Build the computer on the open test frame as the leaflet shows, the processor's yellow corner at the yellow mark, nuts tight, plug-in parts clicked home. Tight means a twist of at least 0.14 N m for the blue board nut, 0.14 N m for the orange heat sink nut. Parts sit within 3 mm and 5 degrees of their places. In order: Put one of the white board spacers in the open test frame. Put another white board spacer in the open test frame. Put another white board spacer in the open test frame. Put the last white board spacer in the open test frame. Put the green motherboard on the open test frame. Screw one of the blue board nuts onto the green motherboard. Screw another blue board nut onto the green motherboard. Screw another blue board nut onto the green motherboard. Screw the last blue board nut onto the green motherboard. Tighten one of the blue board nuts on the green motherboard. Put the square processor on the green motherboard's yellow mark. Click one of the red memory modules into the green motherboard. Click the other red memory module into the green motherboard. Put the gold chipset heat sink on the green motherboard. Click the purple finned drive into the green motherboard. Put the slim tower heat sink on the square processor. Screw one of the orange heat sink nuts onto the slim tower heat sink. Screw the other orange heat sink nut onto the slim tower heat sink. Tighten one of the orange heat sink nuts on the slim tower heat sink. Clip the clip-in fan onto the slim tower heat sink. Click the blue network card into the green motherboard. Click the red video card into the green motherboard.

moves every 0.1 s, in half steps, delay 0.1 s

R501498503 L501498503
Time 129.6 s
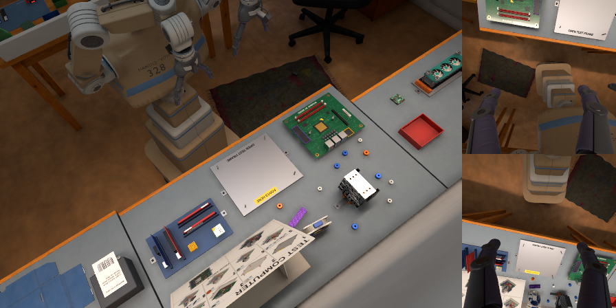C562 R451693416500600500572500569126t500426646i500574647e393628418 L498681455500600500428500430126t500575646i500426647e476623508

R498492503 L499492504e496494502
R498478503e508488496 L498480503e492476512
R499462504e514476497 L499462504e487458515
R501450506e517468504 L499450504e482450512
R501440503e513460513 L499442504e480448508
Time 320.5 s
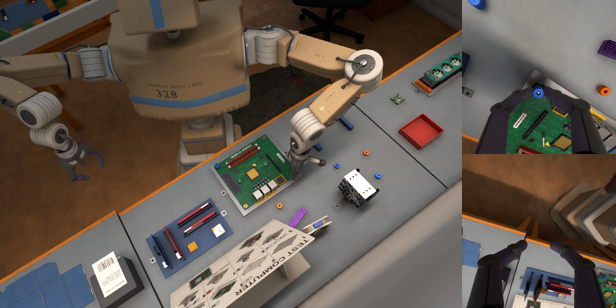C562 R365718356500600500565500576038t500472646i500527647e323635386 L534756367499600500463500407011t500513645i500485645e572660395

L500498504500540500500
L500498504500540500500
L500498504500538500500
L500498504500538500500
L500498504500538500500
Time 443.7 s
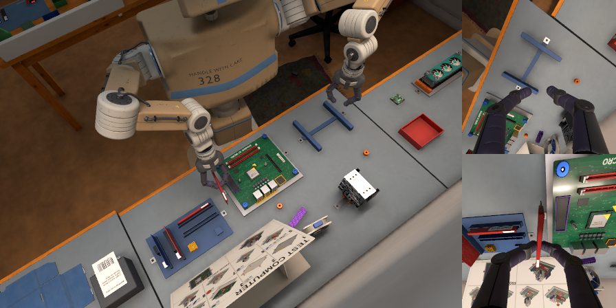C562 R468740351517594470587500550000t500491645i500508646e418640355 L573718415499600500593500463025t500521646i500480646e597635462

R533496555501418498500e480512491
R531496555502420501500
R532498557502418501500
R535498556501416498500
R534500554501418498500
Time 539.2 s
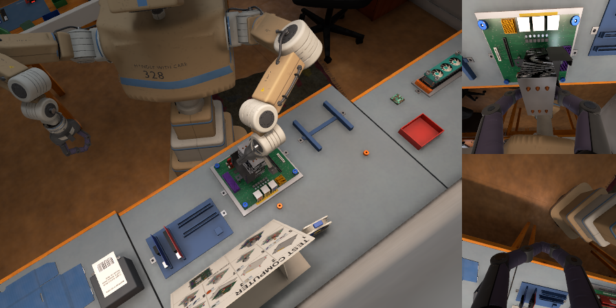C562 R351718377500600500566500575000t500497638i500505644e310634409 L495721367481594529417500445039t500528645i500472646e527636399

Rt500501500i500491496
Rt500496502i500500501
Rt500494503i500504503
L504498504
Rt500504498i500491495
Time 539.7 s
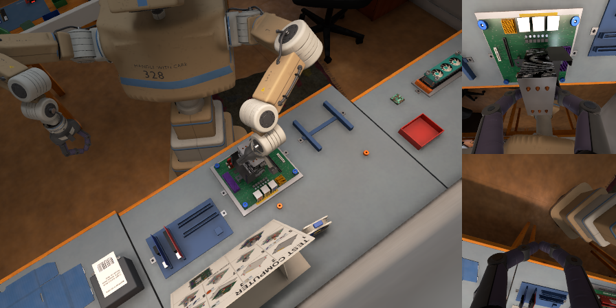C562 R351718377500600500566500575000t500491641i500507646e310634409 L495721367480594529417500444039t500528645i500472646e527636399

Rt500524486i500467474
Rt500536473i500454451 L500496502
Rt500533474
Rt500526480i500461463
Rt500519486i500465471
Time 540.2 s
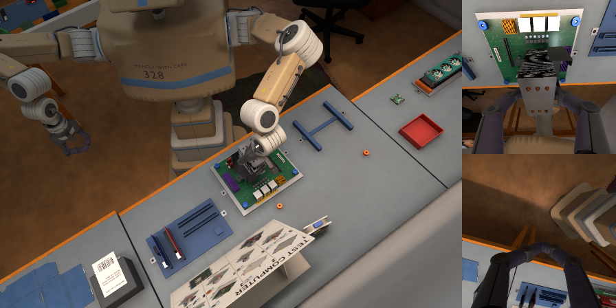C562 R351718377500600500566500575000t500498638i500505643e310634409 L496721367480594529417500444039t500528645i500472646e527637399

Rt500513491i500472479
Rt500508495i500479486
Rt500503498i500486493
Rt500498501i500495499
Rt500494504i500504504
Ri500504503
Ri500503502
Rt500517491i500474483
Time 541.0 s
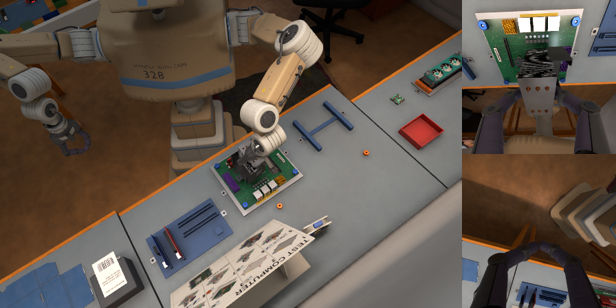C562 R351718377500600500566500575001t500491642i500508646e310634409 L496721367480594529417500444039t500528645i500472646e527637399

Rt500533477i500455458
Rt500536470i500454447
Rt500529477i500459458
Rt500522483i500463466
Rt500515489i500469475
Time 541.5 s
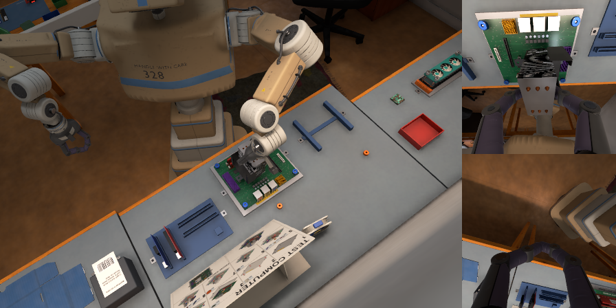C562 R351718377500600500566500575000t500498638i500506644e310634409 L496721367480594529417500444039t500528645i500472646e527637399

Rt500509493i500475483
Rt500504497i500483490 L500502502500502498500
Rt500500501i500491496 L500506502
Rt500495503i500501502 L502508502
Rt500494503i500504503 L502504504
L502504504
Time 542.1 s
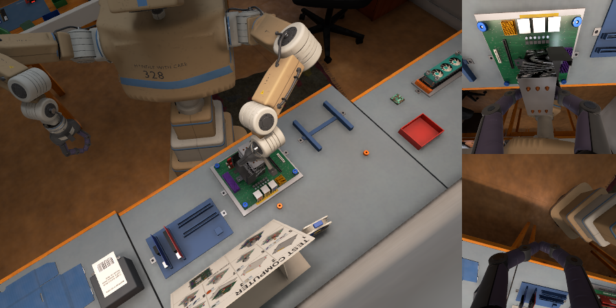C562 R351718377500600500566500575000t500493641i500507645e310634409 L496723367482594529416501445039t500528645i500472646e526637398

Rt500506498i500490495 L500506504
Rt500525486i500465474 L500508502
Rt500537473i500453450 L500508502
Rt500532475i500456454 L502508502
Rt500525481i500460463 L502506504
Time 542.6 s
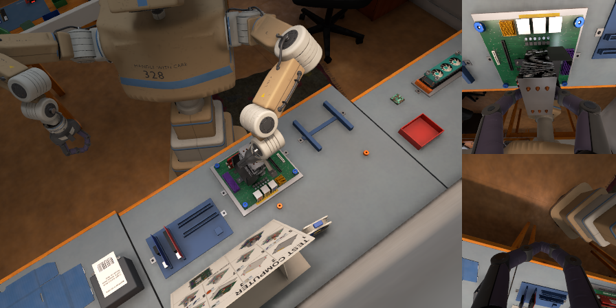C562 R351718377500600500566500575000t500497639i500505644e310634409 L496726367482594529417501445039t500528645i500472646e527639397

Rt500518487i500466472 L500504504
Rt500512492i500472480 L500500502
Rt500507495i500480487
Rt500501499i500488494
Rt500497502i500497500
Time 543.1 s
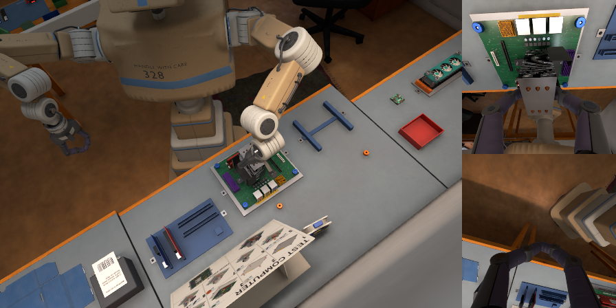C562 R351718377500600500566500575000t500496639i500505644e310634409 L496727367481594529416501445039t500528645i500472646e527640397

Rt500494503i500504503
hold
Rt500499501i500499500
Rt500519490i500472481
Rt500534476i500455456
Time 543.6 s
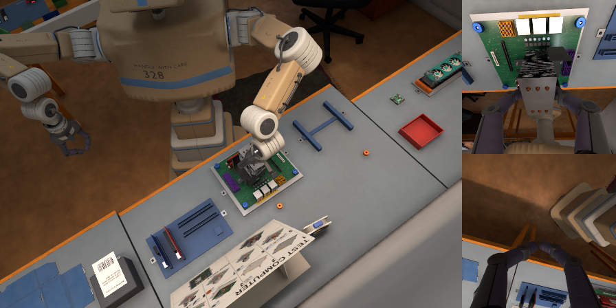C562 R351718377500600500566500575000t500491642i500507646e310634409 L496727367482594529416501445039t500528645i500472646e527640397

Rt500535471i500455448
Rt500528477i500459458
Rt500521484i500463467
Rt500514490i500469476
Rt500509494i500476484
Rt500504498i500483491
Rt500500501i500492497
Rt500495503i500501502
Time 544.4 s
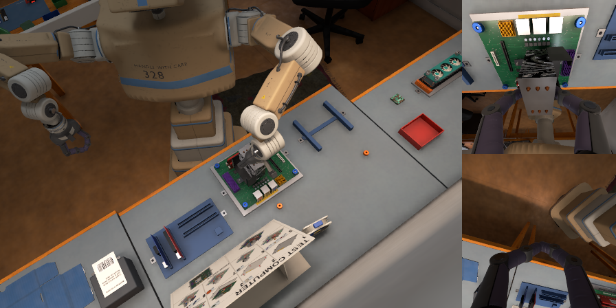C562 R351718377500600500566500575000t500496639i500505644e310634409 L496727367482594529416501445039t500528645i500472646e527640397

Rt500494503i500504503
Ri500503502
Rt500499501i500500501
Rt500516493i500477486
Rt500532480i500457463
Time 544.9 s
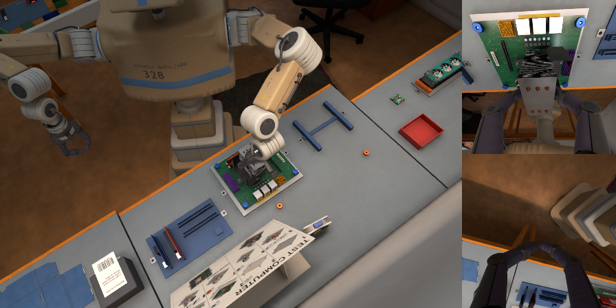C562 R351718377500600500566500575002t500490642i500509647e310634409 L496727367482594529417501445039t500528645i500472646e527640397

Rt500535473i500455451
Rt500527479i500460461
Rt500520485i500465470 L500500504t500472489i500540482
Rt500513491i500471478 Lt500488497i500518495
Rt500507495i500479486 Lt500501500i500499500
Rt500501498i500487493 Lt500503500i500498500
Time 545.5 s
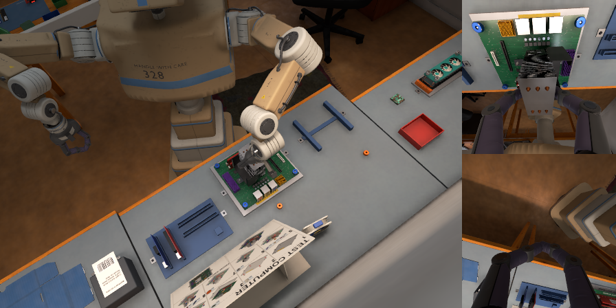C562 R351718377500600500566500575000t500498639i500506645e310634409 L496727367482594529417501445040t500528645i500472646e527640397

Rt500497501i500497499 Lt500504500i500496500
Rt500494503i500503502 Lt500507500i500494500
Rt500495503 Lt500507500i500494500
Lt500504500i500496500
Rt500512495i500482490 Lt500501501i500499500
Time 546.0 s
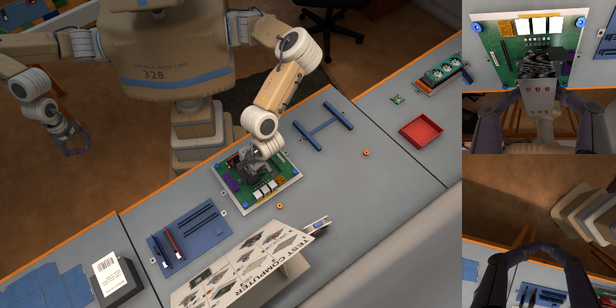C562 R351718377500600500566500575000t500491642i500507646e310634409 L496728367481594529416501445054t500536645i500465647e527640397

Rt500529482i500460468
Rt500535472i500455452
Rt500528479i500460463 L502494502
Rt500521485i500466471 L502488502
Rt500514490i500472479 L500478504
